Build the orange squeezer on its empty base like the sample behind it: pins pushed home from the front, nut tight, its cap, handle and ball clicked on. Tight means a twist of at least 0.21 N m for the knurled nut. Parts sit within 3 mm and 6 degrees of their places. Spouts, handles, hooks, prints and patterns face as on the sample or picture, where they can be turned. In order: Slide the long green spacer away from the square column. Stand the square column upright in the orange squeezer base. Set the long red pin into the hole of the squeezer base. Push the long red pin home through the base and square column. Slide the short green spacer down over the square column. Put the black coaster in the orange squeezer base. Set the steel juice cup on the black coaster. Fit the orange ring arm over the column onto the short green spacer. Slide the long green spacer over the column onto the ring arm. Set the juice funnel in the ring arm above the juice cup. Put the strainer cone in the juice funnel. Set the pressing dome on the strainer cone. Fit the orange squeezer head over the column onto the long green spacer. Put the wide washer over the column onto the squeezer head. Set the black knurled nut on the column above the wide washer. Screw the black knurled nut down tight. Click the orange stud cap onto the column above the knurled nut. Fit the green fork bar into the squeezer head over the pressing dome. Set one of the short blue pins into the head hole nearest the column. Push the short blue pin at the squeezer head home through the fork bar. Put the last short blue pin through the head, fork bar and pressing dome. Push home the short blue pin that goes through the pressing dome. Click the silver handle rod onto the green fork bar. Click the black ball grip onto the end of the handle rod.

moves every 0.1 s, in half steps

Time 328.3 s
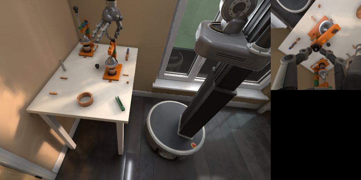C547 R470598462500600500427500431023t500476676i530624657m500522678r470624657e544467440

R501500502499396498500
R500500500500396500500
R500502500500394500500
R502500499500394500500e509504526
R500500500500404500500
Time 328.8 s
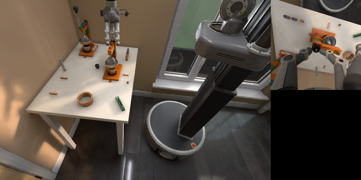C547 R470598462500600500520500402023t500476676i530624657m500522678r470624657e547468449

R500500500500442500500
R498500501500480500500
hold
hold
R502508499m500499500
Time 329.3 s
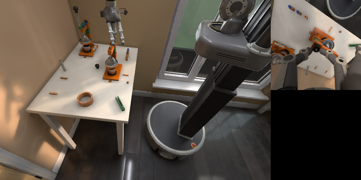C547 R470598462500600500536500407023t500476676i530624657m500522678r470624657e547469451

R503514500t500503499i500499501m500495498r500499501
R500514500t500502500i500501500m500498500r500501500
R500508500500506500500t500504499i500499501m500495498r500499501
R501506502500538500500t500504499i500494505m500494499r500495504
R500506503500570500500i500493506
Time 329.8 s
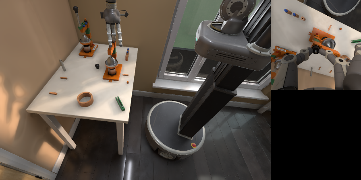C547 R470600462500600500525500403019t500478675i530622659m500520677r470621661e546469450

R498504501500584500500i500493506r500498502
R498504501500588500500i500493505m500495499r500501499
R498504501500590500500
R498504501500588500500i500496503
R500504503500588500500r500502498
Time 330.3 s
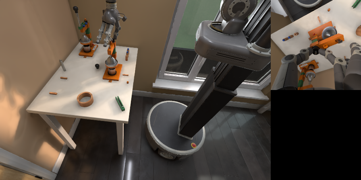C547 R470600462500600499439500420017t500478675i530613666m500518677r470614666e544468444

R498504504500582500500
R496504505502552499500
hold
hold
hold
Rt500501500m500498500r500503498
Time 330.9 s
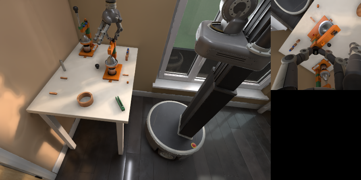C547 R470600462500600500418500443017t500478675i530612667m500518677r470612668e542468440

Rt500499500m500499500r500501500
Rt500498500m500501500
Rt500497500m500503500
Rt500496500m500504500
Rm500503500
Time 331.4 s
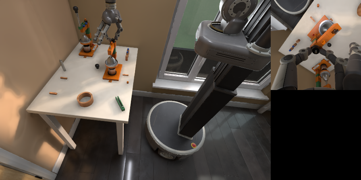C547 R470601462500600500418500443025t500474676i530612667m500523677r470612667e542468440

Rm500502500
hold
Rt500499500
R500504500
R500506500
R500506500
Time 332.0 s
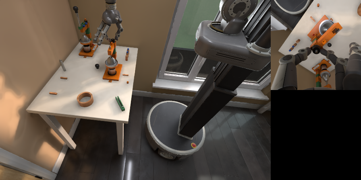C547 R470601462500600500418500443029t500473676i530612667m500524677r470612667e542469440

hold
hold
Rm500499499
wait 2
Rt500504500i500513490m500503501r500513490
hold
Rt500504500
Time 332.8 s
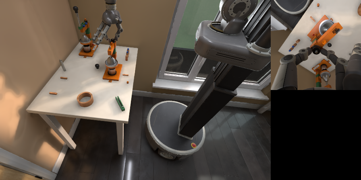C547 R470602462500600500418500443028t500476676i530623659m500527677r470622660e542469440

Rt500501500
Rt500506498i500500499m500489497r500501499
Rt500502501i500502498m500498501r500503498
Ri500502498m500502501
Rt500510496i500502498m500485495r500500499
Rt500522489i500498502m500466484r500493506
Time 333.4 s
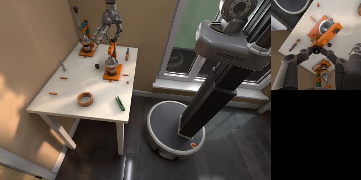C547 R470602462500600500418500443022t500478676i530621660m500524677r470623658e542469440

Rt500529485i500494505m500457477
R500500500501514502500t500527486i500493506m500459478r500492506
R502498499501536502500t500528487i500492506m500458478r500492506
R502498499500548500500i500494505r500492506
R500498500500550500500i500495503r500492505
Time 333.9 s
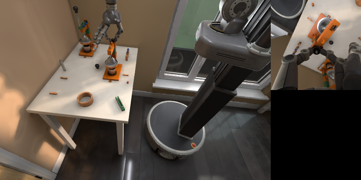C547 R470602463500600500408500462019t500480675i530612668m500523677r470612667e541469438

R498498497500540500500t500528486r500492505
R498500497500524500500r500493504
R499500496500514500500i500503498r500493504
Rt500527487m500460479
Rt500526487i500505497m500461480r500496502
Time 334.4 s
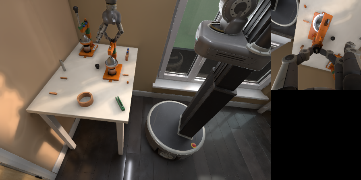C547 R470602463500600500402500482018t500480675i530604673m500522676r470600674e541469436

Rt500525488m500462481r500497501
hold
R501500494499508498500r500497501
R501500494499522498500m500463481r500497501
R501500494498530501500
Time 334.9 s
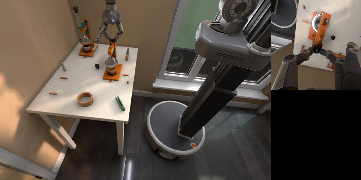C547 R470602463500600500401500489018t500480675i530608671m500521676r470596676e540469435

R500500493500530500500
R500500493500524500500
R498500491500516500500
hold
hold
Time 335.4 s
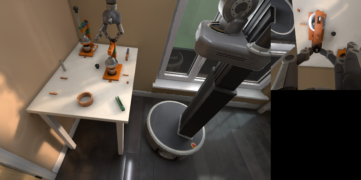C547 R470602463500600501400500506018t500480675i530608671m500521676r470595676e540469434

Rt500518492m500472488
Rt500506498m500490497
Rt500499500m500501500
Rt500498500m500502500
Rt500497500m500502500
Rt500497500m500503500
Rt500493500i500508494m500505500r500514493
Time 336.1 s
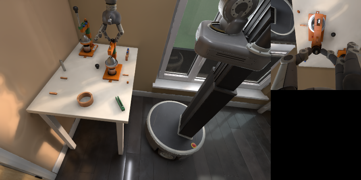C547 R470602462500600500400500507027t500475675i530608670m500526677r470595676e540469433

Rt500493500i500507495r500520489
Ri500512490m500501501r500522486
Rm500500501r500515489
R500496500i500507494r500510492
R500478500i500505496r500506495
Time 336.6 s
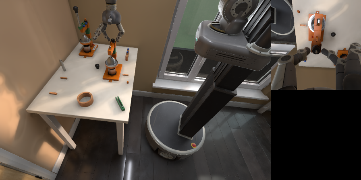C547 R470601462500600500400500507036t500469675i530615665m500529678r470621660e540469433

R500458500r500504497
R501446502i500505496
R503450498499498498500t500500501i500505496r500501499
R507466490499494498500i500505496
R515484476500492500500i500505495
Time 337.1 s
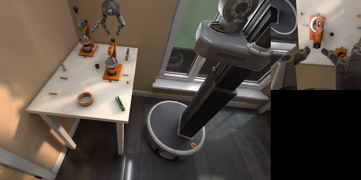C547 R471590461500600500400500504036t500469676i530621660m500529678r470622659e545463432

R528502457500488500500i500504496r500503497
R540516440500482497500i500504496
R549528429500476497500
R552536419500472497500e513482468
R555542417500470497500e509486466
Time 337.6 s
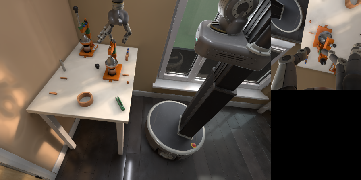C547 R482595444501600500401501486036t500469676i530621661m500529678r470622659e549457425

R554544418499470498500
R553554424499472498500
R549564429500472497500
R540578440500472497500
R532588452502472499500
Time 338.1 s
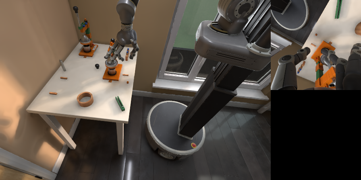C547 R496614423503600501410503457036t500469676i530621661m500528678r470622659e546459418

R520598470500472500500
R509604486500472500500
R502608496500474500500
R500604497500478500500
R500586500500488500500
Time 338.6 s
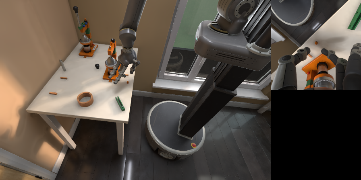C547 R498643419504600503423505437036t500469676i530621661m500528678r470622659e530479417

R501562502
R500532503
R500510500
R500500500
hold
